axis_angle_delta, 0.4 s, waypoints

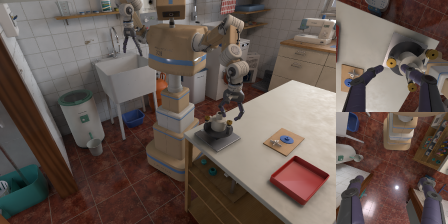R 337 -83 385, 0 0 -100, 0 100 0, 126, tips 0 -74 146, 0 74 147. L 387 601 176, 0 0 -100, 4 -100 0, 39, tips 0 28 146, 0 -27 147. Base. Camera 1150 822 702, -66 -52 -55, -60 80 -5

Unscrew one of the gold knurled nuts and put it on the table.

right position: 0.0 0.0 0.0; rotation: 0.71 -0.71 -0.04 0.1
left position: 0.1 0.1 -2.7; gripper: 3.5; thumb: 0.0 -0.1 0.0; index: 0.0 0.1 0.0
base: 0.0 0.0 0.0
